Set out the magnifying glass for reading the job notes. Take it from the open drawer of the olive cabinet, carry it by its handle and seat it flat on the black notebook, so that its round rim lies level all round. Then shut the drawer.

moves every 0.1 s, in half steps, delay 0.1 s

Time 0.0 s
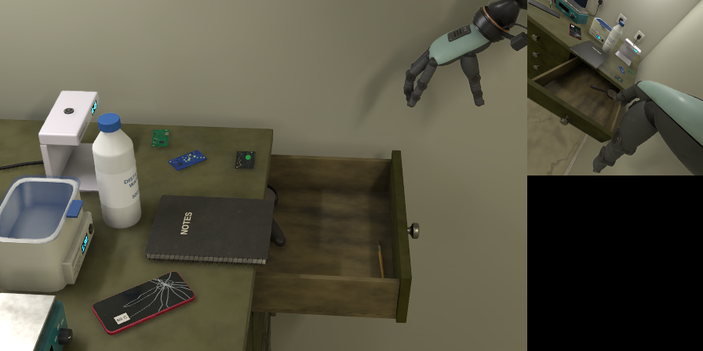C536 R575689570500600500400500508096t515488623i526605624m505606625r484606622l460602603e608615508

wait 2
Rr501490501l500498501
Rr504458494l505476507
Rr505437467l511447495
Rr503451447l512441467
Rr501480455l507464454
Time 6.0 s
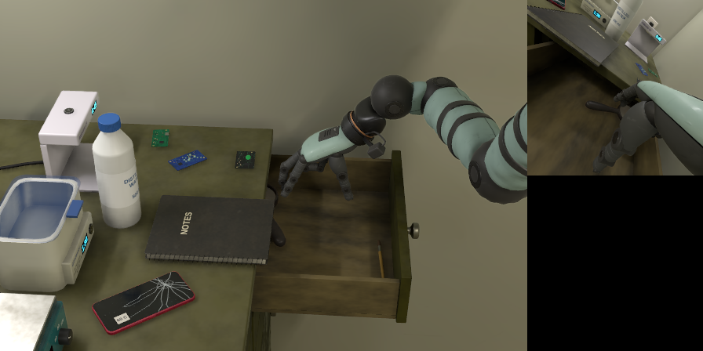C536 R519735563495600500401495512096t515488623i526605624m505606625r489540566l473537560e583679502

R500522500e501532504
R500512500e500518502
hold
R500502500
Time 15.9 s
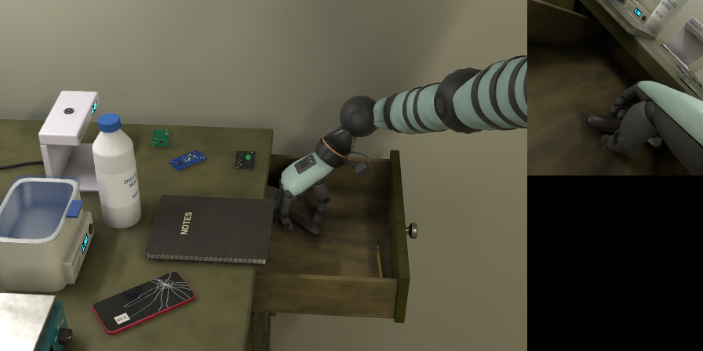C536 R513754566501600500403500474037t516519624i523572625m505571624r489540564l473538557e572663524

Rt499505499i500501500m500501500r500500497l500500498
Rt499502500m500502501l500500498
Rt500501500i500503501m500502501r500501498l500501498
Ri500499500m500499500l500501500
R501504494t500510499i499494500m500495499r500501500
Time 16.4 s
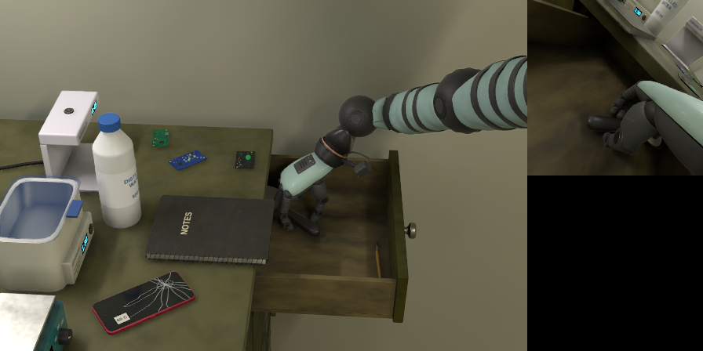C536 R512754566500600500403500474035t515521624i523571625m505572625r488541560l473538554e572663524

R501500494t501521495i499489498m500490497
Rt503531490i499484496m500485495r500500498l500501499
R500498500t503525491m500485495r500501497l500501498
Rt503524491i499487496m500483494
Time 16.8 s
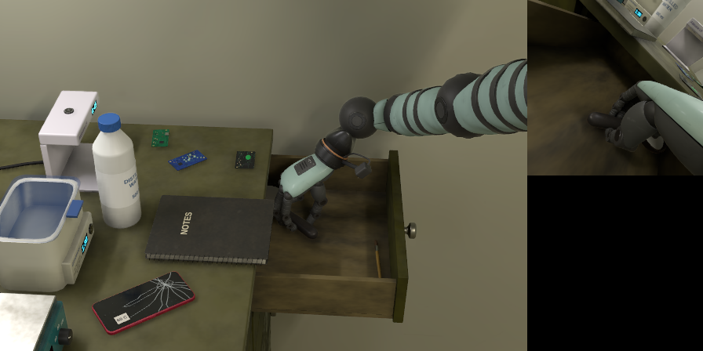C536 R512754565500600500404500474021t515530623i522564624m505569624r488542559l473539554e572664523

R500498502t503525491i499487496m500482494r500501498l500501498
Rl500501498
hold
hold
hold
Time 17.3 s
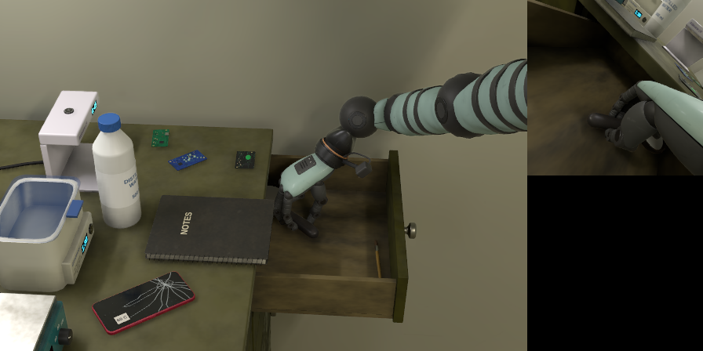C536 R512754565500600500404500473020t515529623i522562624m505567625r488543556l472540551e573664523

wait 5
R500492502
R500486500
R505480493500504500500
R507476486500508500500
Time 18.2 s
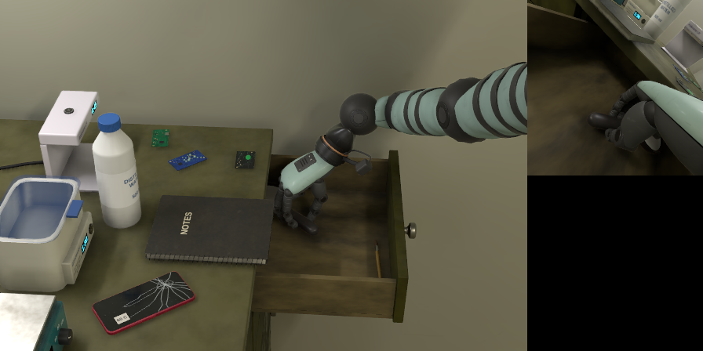C536 R512751565500600500403500474020t515529623i522562624m505567625r488543556l472540551e573665522

R509482482500508500500
R505488487500506500500
R503492495
hold
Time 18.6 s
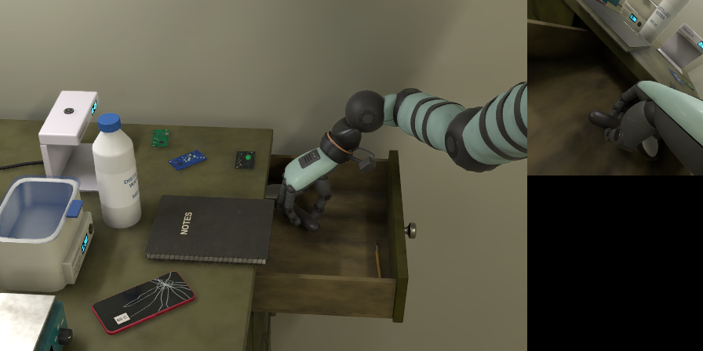C536 R514748562500600500402500479020t516529623i522562624m505566625r488543556l472540551e576674515

hold
hold
R499498494500506500500
R500496488500512500500
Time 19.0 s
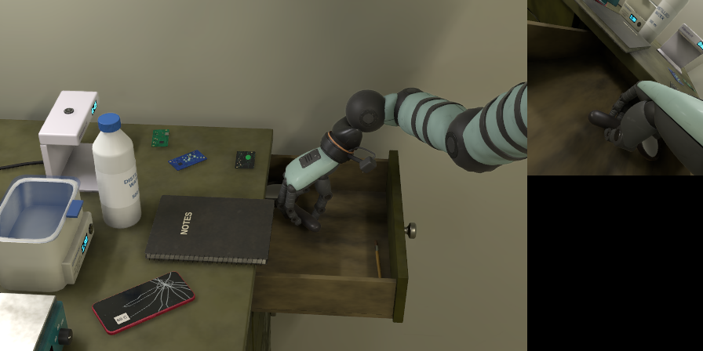C536 R514747562500600500402500479020t516529623i522562624m505566625r488543556l472540551e576674515

R503496477500516500500
R505494473502522500500
R504492469502526500500
R502492469500526500500t501526490i499489497m500485493r500500499
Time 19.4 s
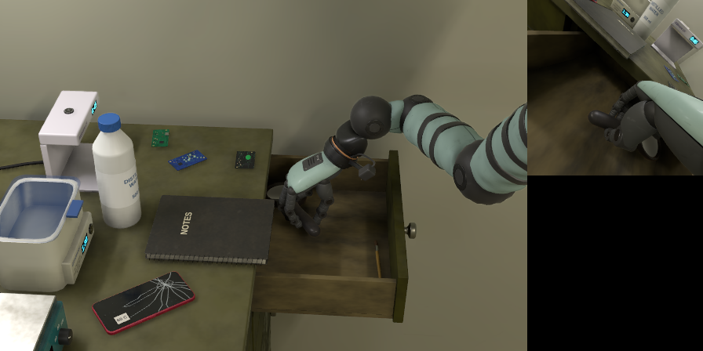C536 R515746557500600500400500494020t516529623i522562624m505566625r488543556l472540551e579682506

R501490475500526502500
R502486479500526502500
R502484481500526500500
R499482486500528500500
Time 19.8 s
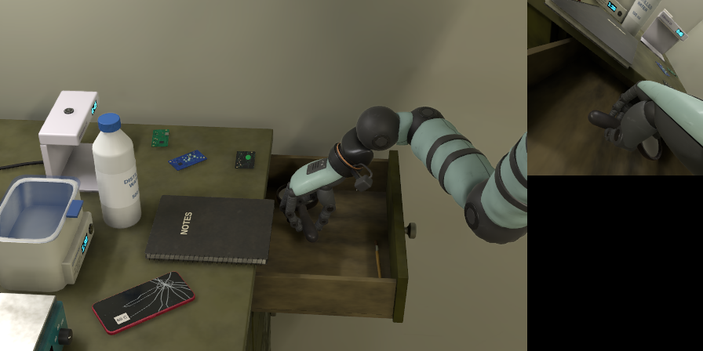C536 R515744551500600500401500514020t516529623i522563624m505566625r488543556l472540551e581690493

R500480488500528500500
R502480487500526500500
R500484492500520500500
R501490494500514500500t500526490
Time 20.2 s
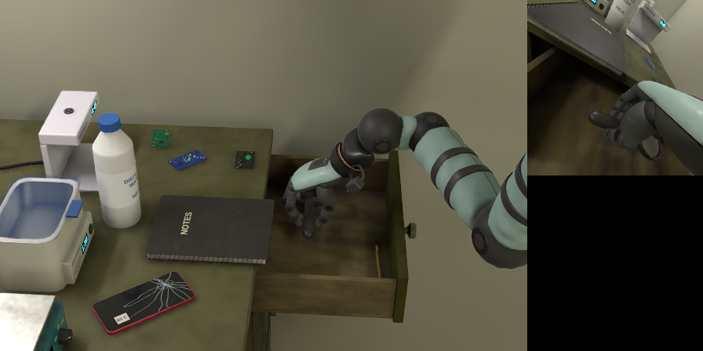C536 R515739549500600499406500534020t516529623i522563624m505566625r488543555l472540551e583694484

hold
R500500500502502500500
hold
R500500498
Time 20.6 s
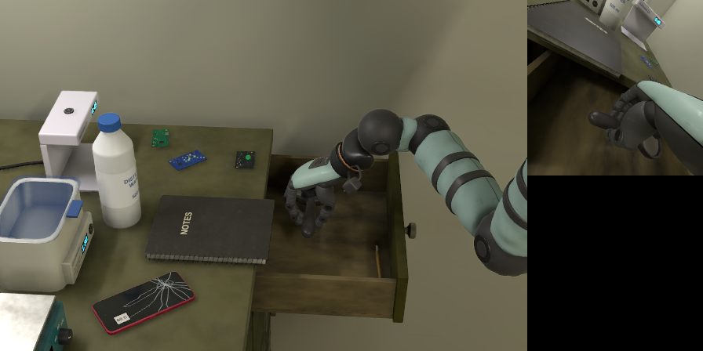C536 R515739548500600500408500538020t515529623i522562624m505566625r488543555l472540551e583695482

R500498500
R500492500e498492502
R500478500e498478502
R500464502e500464502
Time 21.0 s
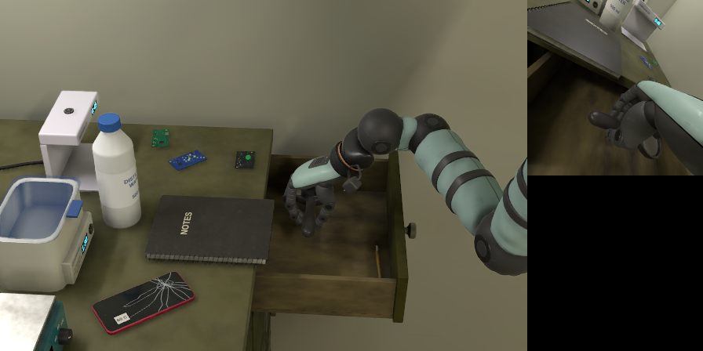C536 R515737548500600500408500538019t515529623i522562624m505566625r488543555l472540551e583695481

R500454500e499458504
R500450500e499458506
R500456500e499460504
R500462500e500460502
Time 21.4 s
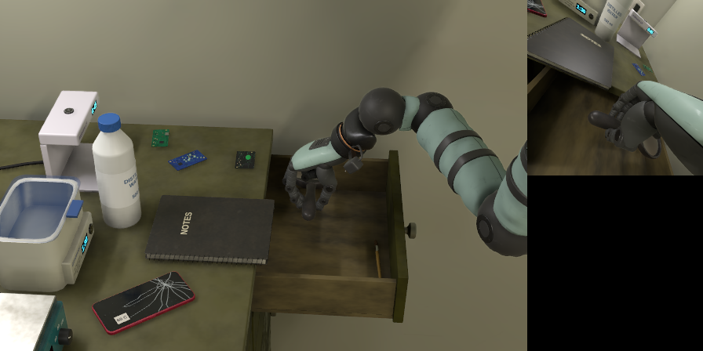C536 R515727548500600500408500538019t515529623i522562624m505566625r488543555l472540551e583687482

R500460500e500460502
R500460500e500460500
R500460500e500460500
R500462500e500460500
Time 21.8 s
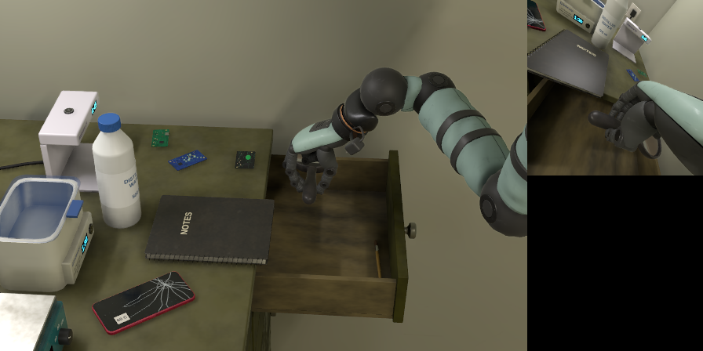C536 R515718548500600500408500538019t515529623i522562624m505566625r488543555l472540551e583678482

R500462500e500460500
R500464500e500460498
R500474500m500484492e501462494
R500488500
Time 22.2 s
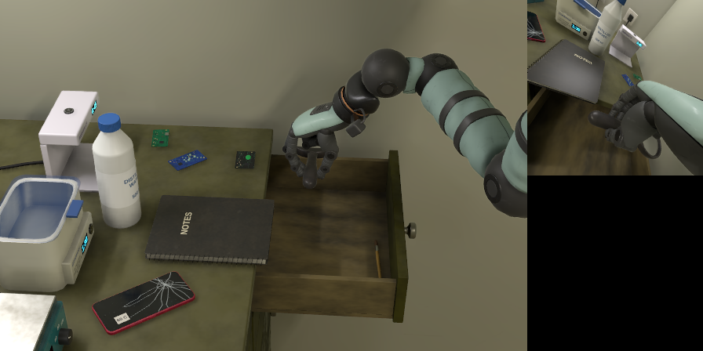C536 R515710548500600500408500538019t515529623i522562624m505566625r488543555l472540551e583669482

hold
hold
hold
hold
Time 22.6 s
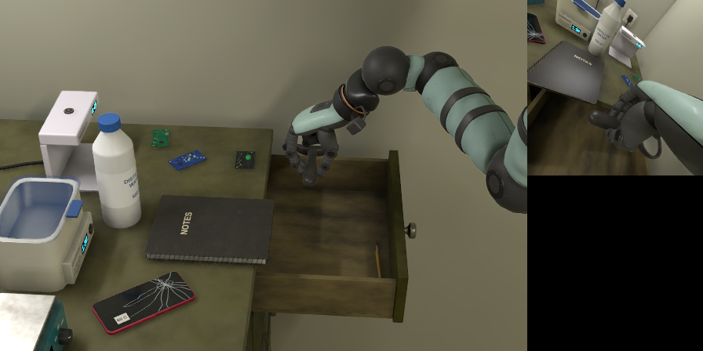C536 R515710548500600500408500538019t515529623i522562624m505566625r488543555l472540551e583667481

R491500496500504500500
R480500490500510500500
R463500481502518500500
R452500477502524500500
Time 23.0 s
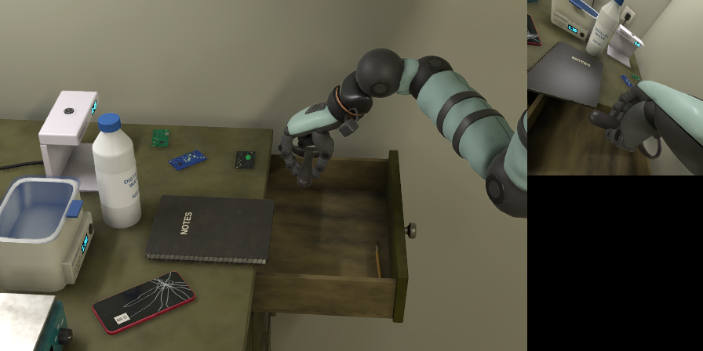C536 R512710547500600500410500543019t515529623i522562624m505566625r488543555l472540551e583667480

R452500473502526500500
R456500476502524500500
R459500478502522500500
R459500480504522499500
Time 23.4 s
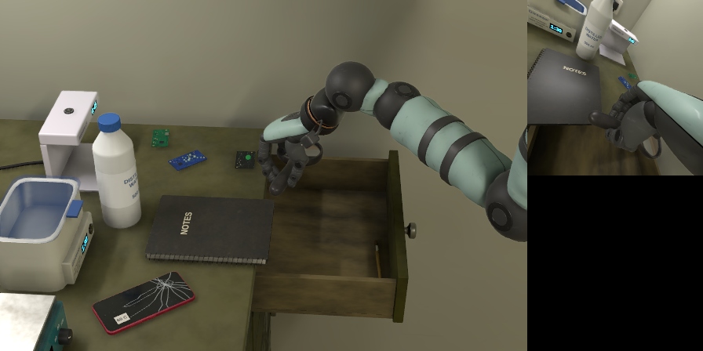C536 R502710541500600500419500559019t515529623i522562624m505566625r488543555l472540551e581669470

R459500478504522499500
R459500478502522498500
R457500478502524498500
R452500477502526500500
